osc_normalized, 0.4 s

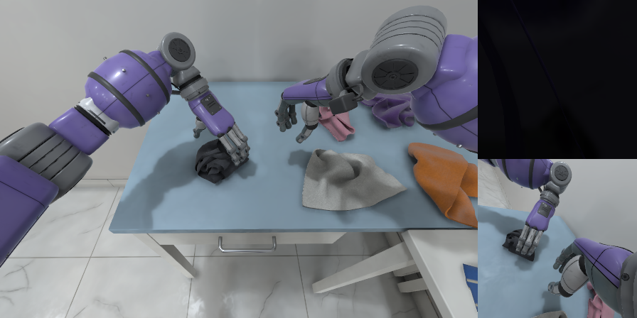R 488 -115 962, 0 -1 -100, 81 58 -1, 28, tips 15 25 124, 21 69 125, 4 69 125, -13 69 121. L 513 55 879, 0 0 -100, 62 79 0, 96, tips 15 24 116, 21 -118 117, 4 -118 118, -12 -119 114. Base. Head 0 52. Camera 174 0 1264, 62 0 -78, 0 -100 0

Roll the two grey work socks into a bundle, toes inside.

[0.000, 0.000, 0.000, 0.000, 0.000, 0.000, 0.42, 0.000, 0.000, 0.000, 0.000, 0.000, 0.000, 0.000, 0.000, 0.000, 0.000, 0.000, 0.000, 0.006, 0.005, -0.166, 0.000, 0.000, 0.000, -1.00, 0.000, 0.000, 0.000, 0.000, 0.000, 0.000, 0.000, 0.000, 0.000, 0.000, 0.000, 0.000, 0.000, 0.000, 0.000, 0.000, 0.000]
